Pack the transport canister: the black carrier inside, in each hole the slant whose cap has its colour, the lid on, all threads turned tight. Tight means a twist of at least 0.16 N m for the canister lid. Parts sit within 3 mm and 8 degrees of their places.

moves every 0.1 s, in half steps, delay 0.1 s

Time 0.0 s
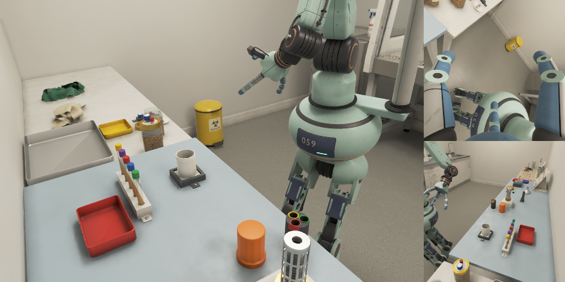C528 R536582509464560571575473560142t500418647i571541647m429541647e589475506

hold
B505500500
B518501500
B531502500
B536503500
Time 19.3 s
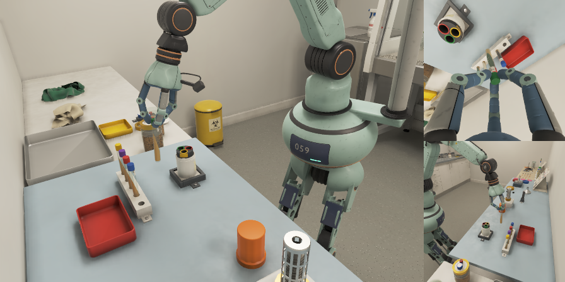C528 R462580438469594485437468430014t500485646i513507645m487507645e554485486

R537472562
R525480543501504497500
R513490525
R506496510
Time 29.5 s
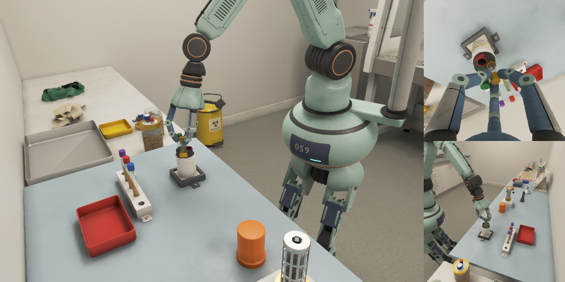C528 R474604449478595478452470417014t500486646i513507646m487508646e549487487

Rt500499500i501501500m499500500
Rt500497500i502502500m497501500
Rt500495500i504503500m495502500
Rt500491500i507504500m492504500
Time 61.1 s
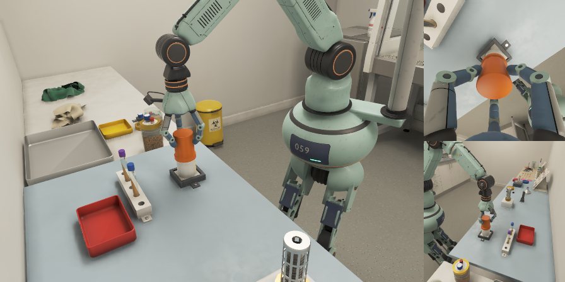C528 R474605452500600500575500566052t500467646i528516646m469517646e540495481

hold
hold
R499500498500498500500t500515495i480490492m521489492
R499500498500496500500t500504499i494497499m506497499
R500502500500496500500t500499500i501500500m499501500
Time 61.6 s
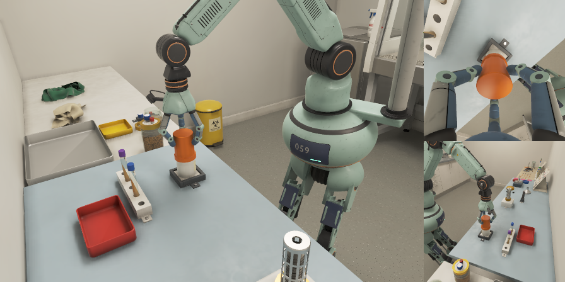C528 R474605452500600500580500560052t500467646i528517646m469518646e540495481

R500502500500492500500t500496500i503501500m497501500
R500502500500470500500t500495500i505503500m496502500
R500502500500444500500t500494500i506503500m496503500
R500500500500416500500m498502500
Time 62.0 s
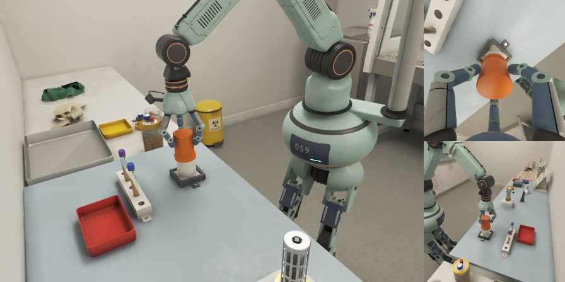C528 R474606452500600500574500568059t500463646i531518646m466519646e540495481

R500500500498398501500i502501500m500501500
R500500500497390499500
R500500500500388500500
R500500500500388500500
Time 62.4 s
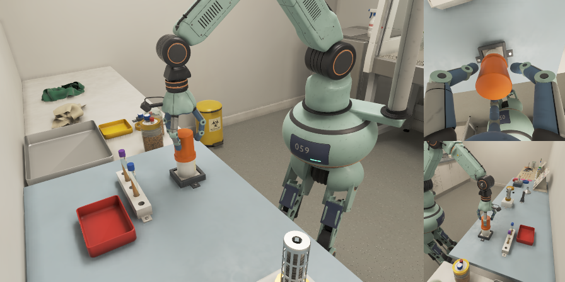C528 R474606452500600500502500600066t500459646i535520646m464521646e540495481

R500500500500390500500
R498500501500394500500
R500500500499402498500
R500500500499418498500
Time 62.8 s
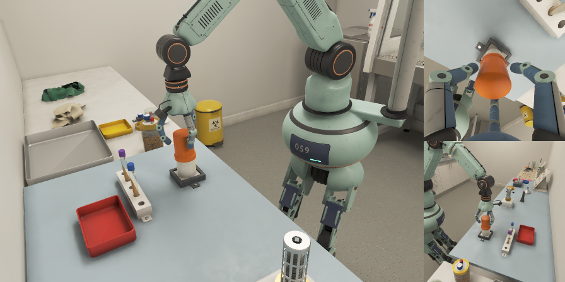C528 R474606452500600500436500577066t500459646i535520646m464521646e540495481

R500500500500436500500
R500500500500462500500
R500500500500486500500
hold
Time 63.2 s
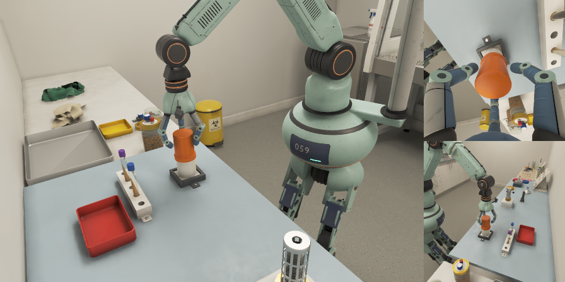C528 R474606452500600500407500537066t500459646i535520646m464521646e540495481

hold
Rt500505500i495497500m505497500
Rt500501500i498499500m502498500
R500500500500502500500t500508499i489494498m511493498
R500500500500504500500t500499500i496498500m504497500
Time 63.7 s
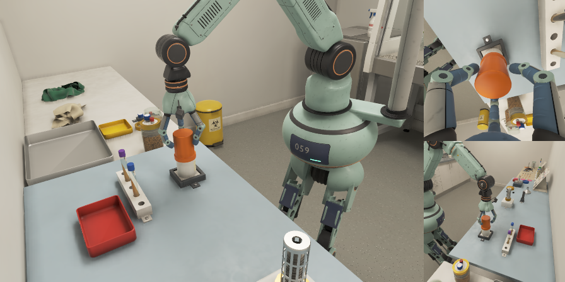C528 R474606452500600500407500537061t500461646i533519646m467519647e540495481

R500500500500504500500m504498500
R500500500500504500500t500505499i494497499m506497499
R500500500500508500500t500515497i483490494m517490494
R500502500500528500500t500523493i474485488m526485488
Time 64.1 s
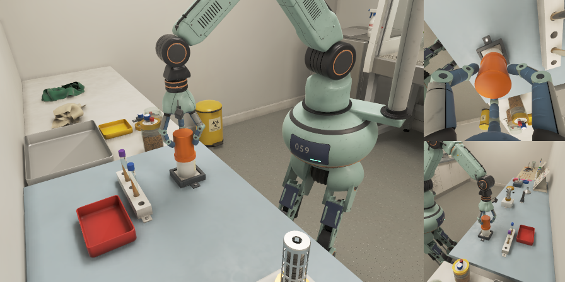C528 R474606452500600500409500541055t500462646i530517646m471517646e540495481

R500502500500550500500i474485487m526485487
R500502500500562500500i474485488
R499502498500564500500
R499502498500564500500m525485488
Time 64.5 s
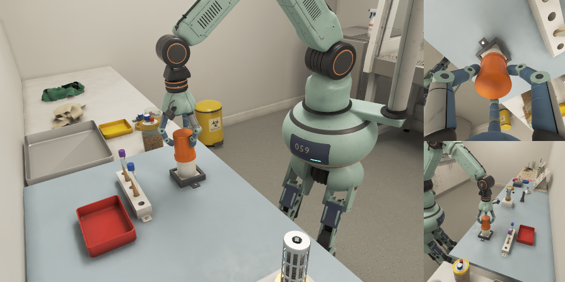C528 R474606452500600500425500567052t500464646i528516646m472517646e540495481

R499502498500564500500
R500502500501564502500
R500502500501564502500
R499504498500564500500
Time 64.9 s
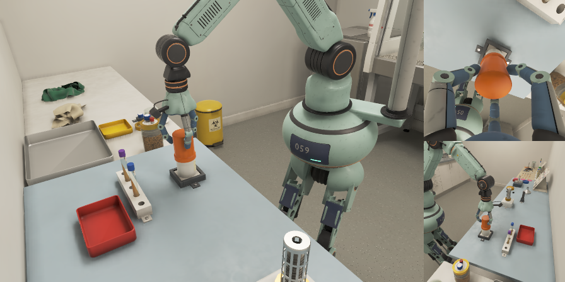C528 R474606452500600500464500593052t500464646i529516646m472517646e540495481

R497502499500562500500i473487488
R497502499500548500500i472489488m522482489
R497502499500532500500
R500500500500494500500i469493487m519478489
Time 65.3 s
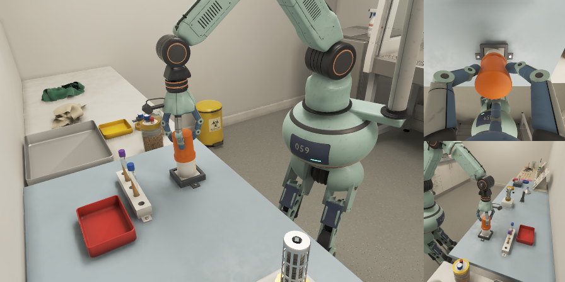C528 R474606452500600500508500600052t500464646i532512646m476521645e540495481

Ri468495487m517476489
hold
Ri470494488m520477488
hold
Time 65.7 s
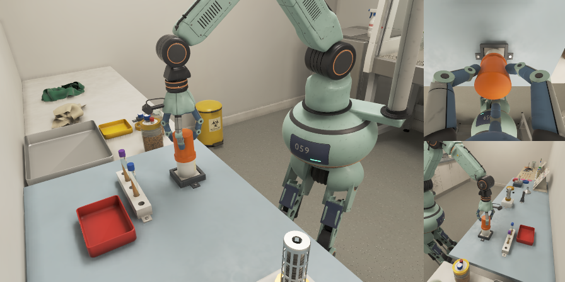C528 R474606452501600500502500600053t500464646i530513646m473521646e540495481

Rt500516495i480492492m518486492
Rt500505499i492499498m506494498
Rt500499500i501500500m499500500
Rt500497500i502502500m497501500
Rt500495500i504503500m496502500
Rt500485500i514510500m485505500
Rt500489500i512510500m483505500
Ri509508501m488503501
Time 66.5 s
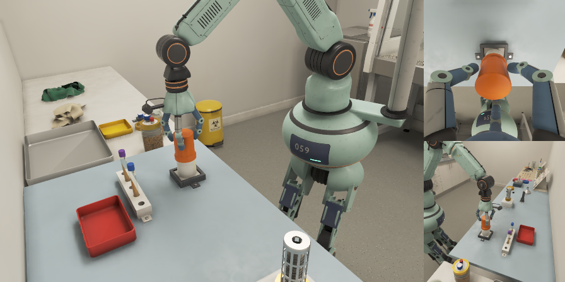C528 R474606452500600500503500600072t500454646i538519646m464524646e540495481

Rm496500500
Rt500500501
Rm501499500
hold
R500496500
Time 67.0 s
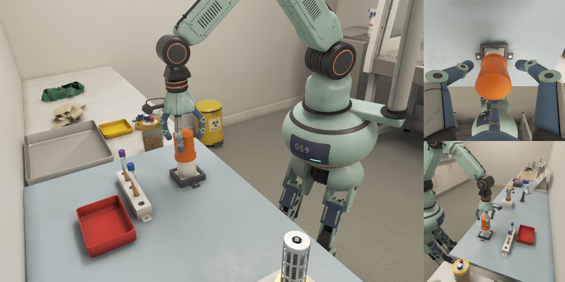C528 R474606452500600500503500600084t500450647i544525647m457525646e540495481

R500484500i499500500
R501468502
R508448505497500507500
R520434509492500514500
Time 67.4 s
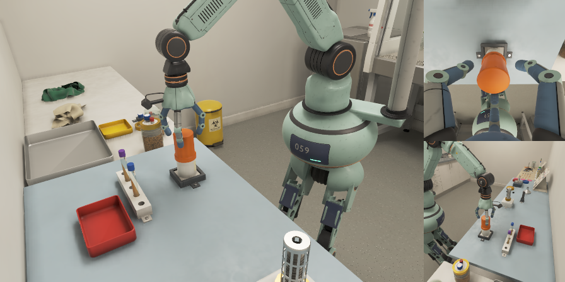C528 R474601452500600499503501600084t500450647i544525647m457525646e542493482

R540430518488500526500
R553432524485500533500
R557440526488500526500
R551448525493500516500
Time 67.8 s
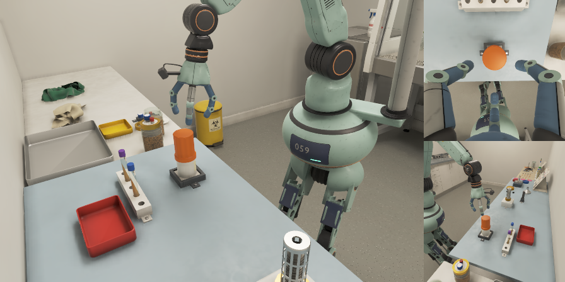C528 R482586456480598490502510599084t500450647i543525647m457525646e560481490

R538460519498500508500
R525476513
R513490506
R503496501
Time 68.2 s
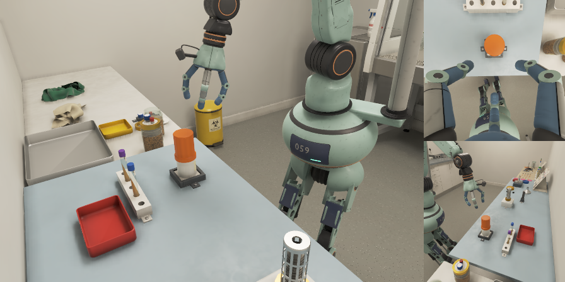C528 R490579460474596488501512599084t500450647i543525647m457525646e575476496

hold
hold
hold
hold
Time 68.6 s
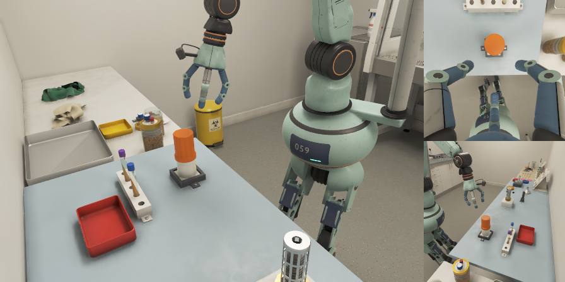C528 R490578460475596489501512599084t500450647i543525647m457525646e575476497

hold
hold
hold
hold
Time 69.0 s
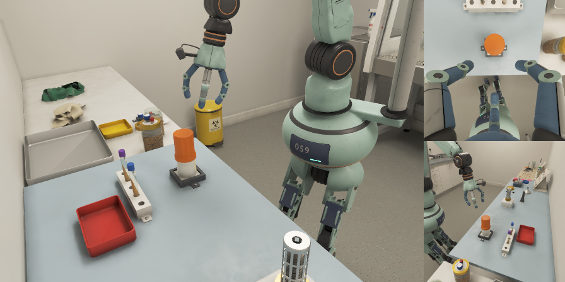C528 R490578460475596489501512599084t500450647i543525647m457525646e575476497

hold
hold
hold
hold
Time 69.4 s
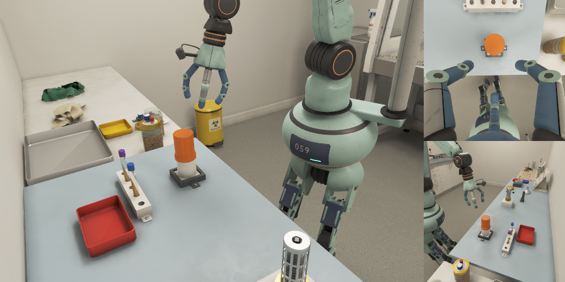C528 R490578460475596489501512599084t500450647i543525647m457525646e575476497

done
